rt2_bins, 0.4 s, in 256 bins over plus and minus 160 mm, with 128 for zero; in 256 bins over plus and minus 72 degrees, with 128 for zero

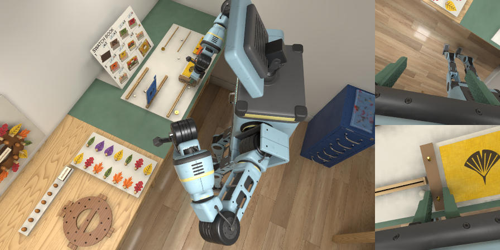R 312 -318 857, 25 -7 -97, -28 -96 0, 21. L 282 320 1229, 0 0 -100, 0 -100 0, 110. Base. Camera 260 647 2120, 2 -46 -89, -98 -16 6

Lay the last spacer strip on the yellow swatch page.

0 128 126 127 128 128 128 255 128 128 128 128 128 128 0 128 128 128
